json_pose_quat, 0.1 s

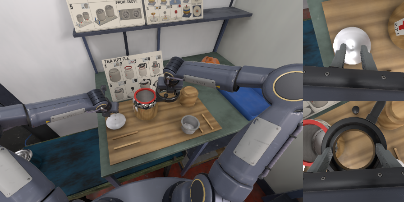R 539 -193 236, 42 -9 -90, -20 -98 0, 89. L 537 124 128, 42 -6 -91, -16 -99 0, 29. Base. Head -10 48. Camera 51 -14 719, 66 -12 -74, -18 -98 0
{"right": {"position": [0.539, -0.193, 0.236], "rotation": [0.022, 0.971, -0.099, 0.218], "gripper": 0.089}, "left": {"position": [0.537, 0.124, 0.128], "rotation": [0.016, 0.973, -0.078, 0.215], "gripper": 0.029}, "base": [0.000, 0.000, 0.000], "head": [-0.181, 0.833]}

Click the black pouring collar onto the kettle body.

{"right": {"position": [0.541, -0.189, 0.237], "rotation": [0.025, 0.968, -0.112, 0.222], "gripper": 0.100}, "left": {"position": [0.538, 0.124, 0.127]}, "head": [-0.182, 0.832]}
